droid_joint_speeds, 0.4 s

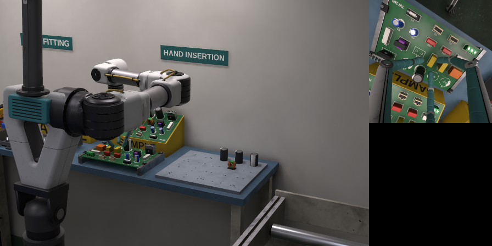R joints 94 6 -90 87 89 -91 -8, 591 122 872, 0 -1 -100, 1 100 -1, 35, tips 0 -25 200, 20 12 200, -20 12 199. Torso joints 282. Base. Camera -1133 -1052 1604, 85 44 -30, 46 -89 0

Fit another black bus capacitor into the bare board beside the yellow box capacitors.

[0.04, 0.44, 0.05, 0.13, 0.04, -0.07, -0.08, 0.79, 0.000, 0.000, 0.000, 0.003, 0.000, 0.000, -0.003, 0.001, 0.000, -0.001, 0.000, 0.000, 0.000]
